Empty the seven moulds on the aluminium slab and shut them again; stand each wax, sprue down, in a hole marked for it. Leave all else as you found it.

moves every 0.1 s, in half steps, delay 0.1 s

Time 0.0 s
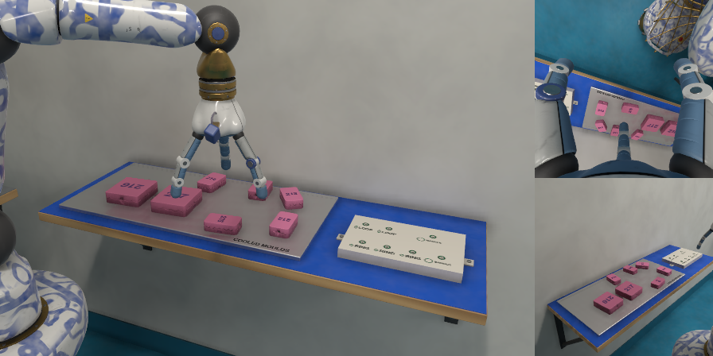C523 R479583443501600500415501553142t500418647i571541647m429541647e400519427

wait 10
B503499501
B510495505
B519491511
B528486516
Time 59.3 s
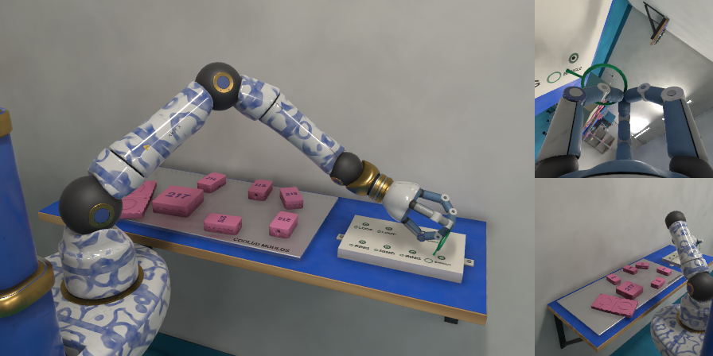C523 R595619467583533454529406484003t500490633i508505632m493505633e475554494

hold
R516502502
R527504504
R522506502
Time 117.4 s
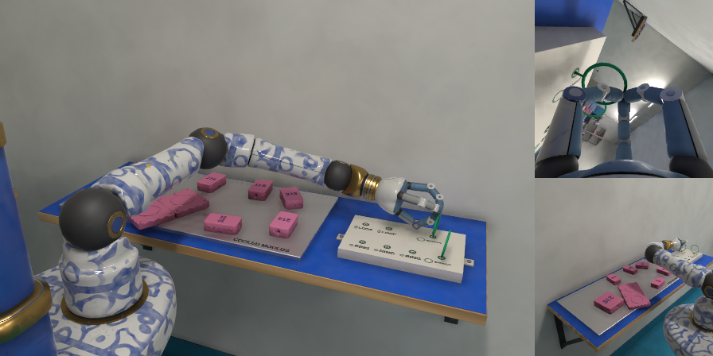C523 R598622492587514452513401494002t500490633i507505633m493505633e465595514

Rt500500501i499500500m501500500
Rt500499500i501501500m499501500
Rt500498500i502501500m498501500
Rt500497500i503501500m497501500
Rt500495500i506503500m494503500
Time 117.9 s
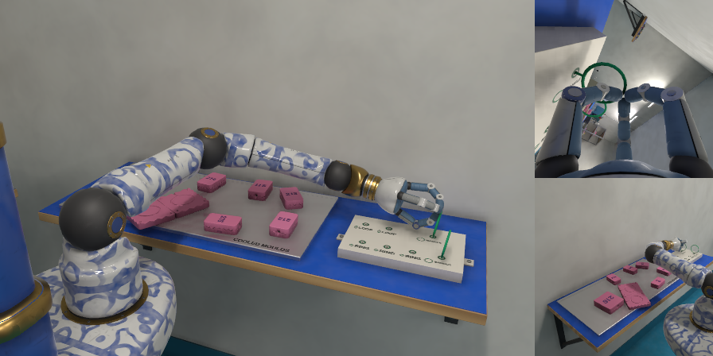C523 R598622492586514452513401494004t500489633i508505633m492505633e465595514

Rt500496499
hold
hold
hold
R493498503
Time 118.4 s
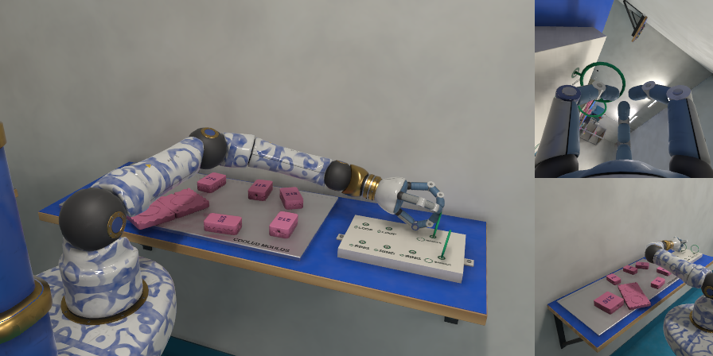C523 R598622492586514452513401494016t500484633i514508633m486508633e465594514

R484496508
R472492515
R458486525
R459486522
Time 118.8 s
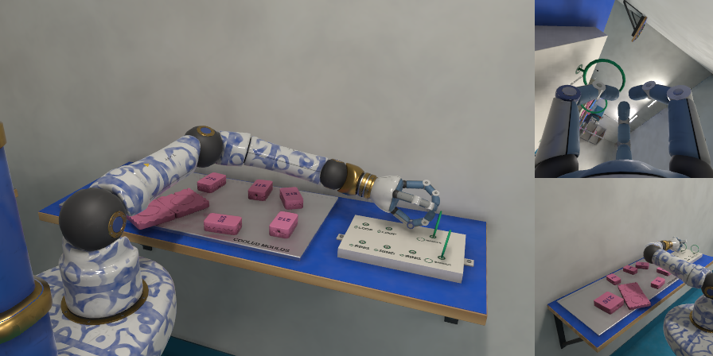C523 R594622494587514452513401494016t500484632i514508633m486508633e461594516

R478494511
hold
hold
hold
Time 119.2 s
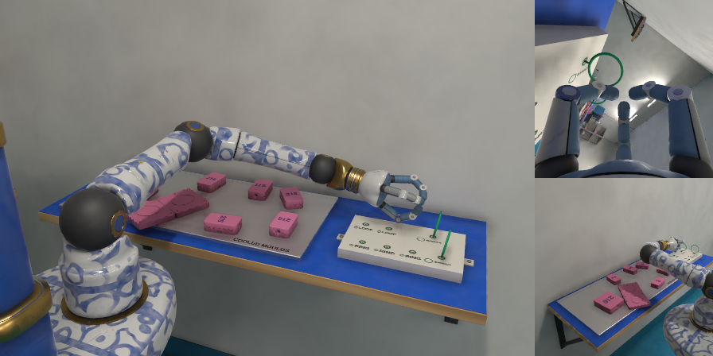C523 R589620496587514452513401494016t500484632i514508633m486508633e456592519

R479476502498500501500t500494500i505502500m495502500
R453456506498500505500t500489501i509505500m491505500
R418450511496502517500t500485501i514508501m486508501
R396458513492504529500t500485505i516509507m484509507
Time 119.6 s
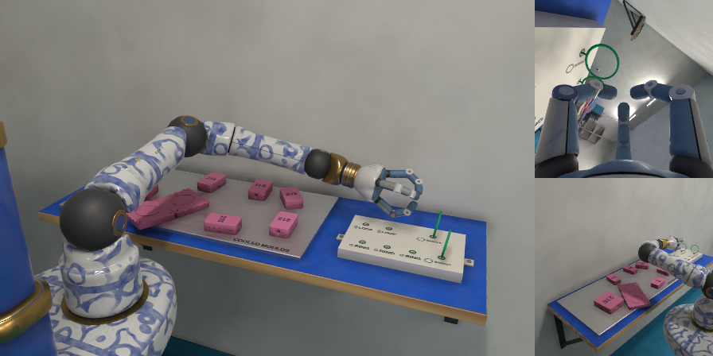C523 R584616497586515452514401495025t500479633i518510633m482510633e451587520

R381466514490504536500t500483512i513508511m487508511
R375474515491504542500t500483512i515509511m485509511e430372459
R372478514490502545500t500483508i516509507m484509507e441376442
R374480513489500547500t500485502i517510503m483510503e450390434
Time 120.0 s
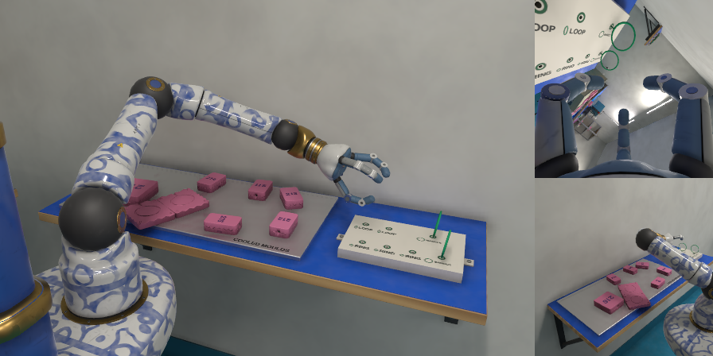C523 R559609500580533449539408500066t500458644i535520643m465520643e434562516

R372484514490498551500t500484500i517510501m483510501
R373488515492498550500t500480499i517510500m483510500
R375490515494496550500t500480500i516509500m484509500
R374492513496494551500t500484501i513507500m487507500
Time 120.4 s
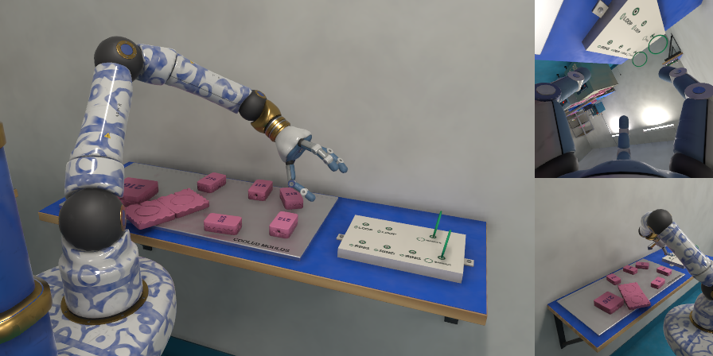C523 R531607502566555449568427509112t500437646i556532647m444532647e424541500

R373492511497492553500
R374496513499490552500t500496500i503502500m497502500
R373498515501488551500
R372500514503486551500
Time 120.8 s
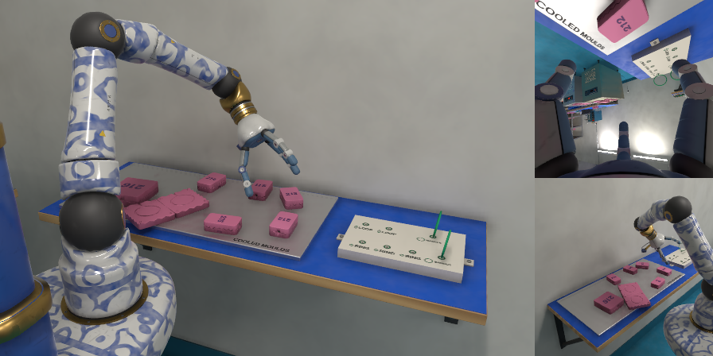C523 R503606505545575452589457517142t500421647i569539647m431539647e420528484

R373502511504484550500
R374504513505484552500
R374506513507484551500
R372508514510482548500
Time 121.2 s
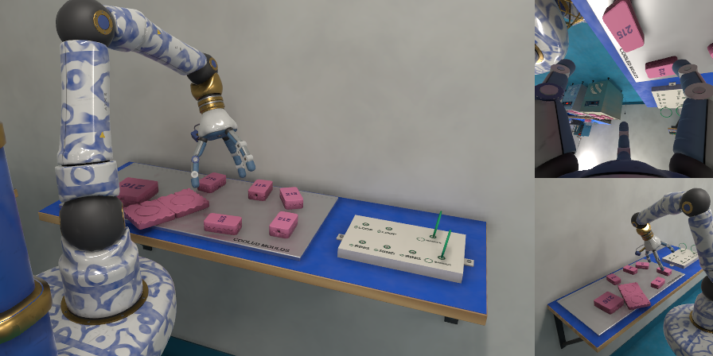C523 R479607507525587457595486527142t500420647i569540647m431540647e421522471

R371510512514482546500
R376514512515484544500
R374520513517482543500
R376524512518482540500
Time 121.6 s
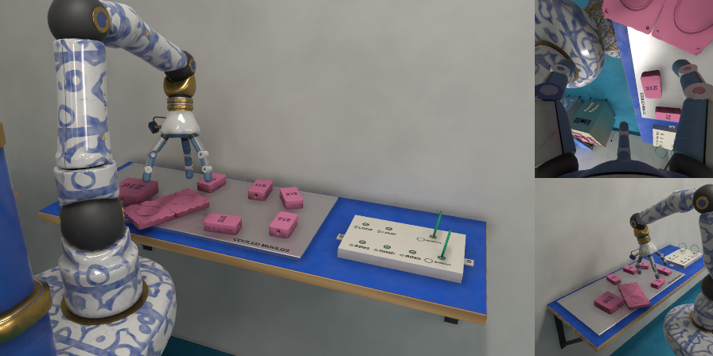C523 R447610511497595468589517542142t500420647i569540647m431540647e421519462

R378530513518484536500
R387538512516488530500
R413546508510492520500
R442550506
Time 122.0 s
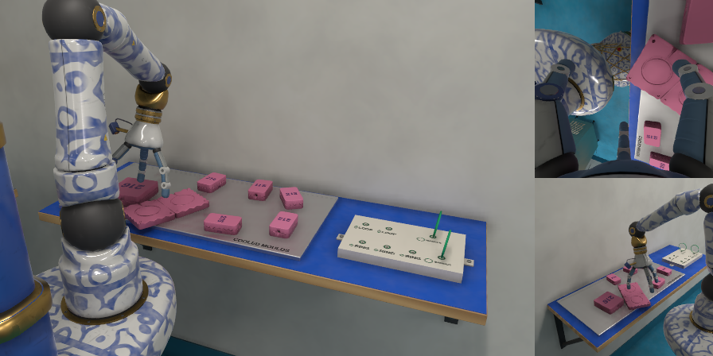C523 R421616513477595477576532556142t500420647i569540647m431540647e421518458

R472534505
hold
hold
hold
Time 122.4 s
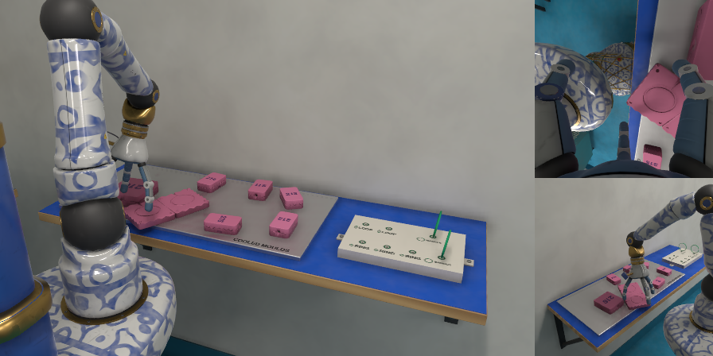C523 R413624514474594478574534558142t500420647i569540647m431540647e419519462

R502524499501500502500
R502548499e485510532
R502552499e482510535
R502542499
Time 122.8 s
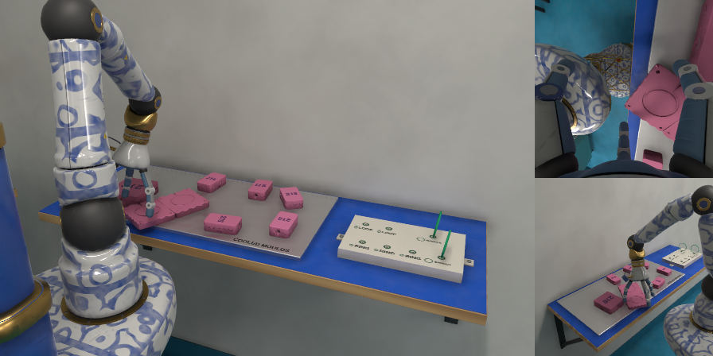C523 R413629514473594479574535558142t500420647i569540647m431540647e417520465

R502530499
R500518500
hold
R500502500
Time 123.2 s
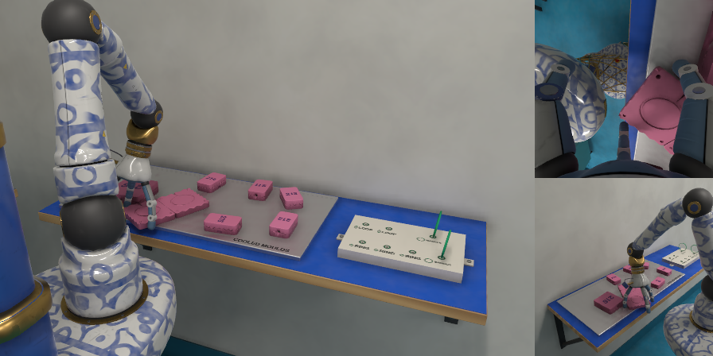C523 R413636514473594479574535558142t500420647i569540647m431540647e415522470

hold
hold
Rt500503500i497498500m502499500
Rt500509500i493496500m507496500
Rt500512500i490494500m510494500
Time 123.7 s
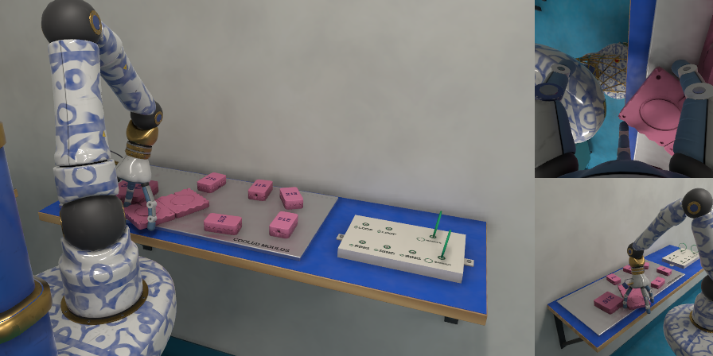C523 R413636514473594479574534558139t500422647i567539647m432539647e415522470

Rt500502501i497498501m503498501
Rt500502501i494496502m505497502
Rt500503502i491495503m507496503
hold
